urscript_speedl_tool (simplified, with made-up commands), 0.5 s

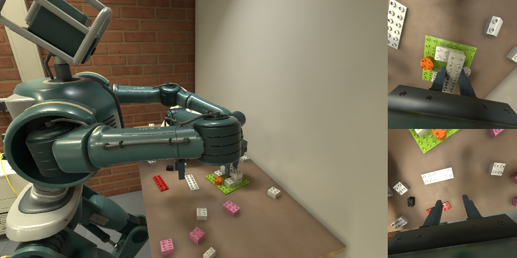R -51 437 635, 0 100 0, 30 0 -95, 48. L 151 477 711, 0 100 0, 83 0 55, 30. Base. Camera 1287, 0 39 92, 100 0 0

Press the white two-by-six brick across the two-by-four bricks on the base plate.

right: speedl(in_tool([0.000, 0.000, 0.000, 0.00, 0.00, 0.00]), a=5)
right: rq_move(143)
left: speedl(in_tool([0.003, -0.001, 0.006, 0.00, 0.00, 0.00]), a=5)
left: rq_move(207)
set_base([0.000, 0.000, 0.000])
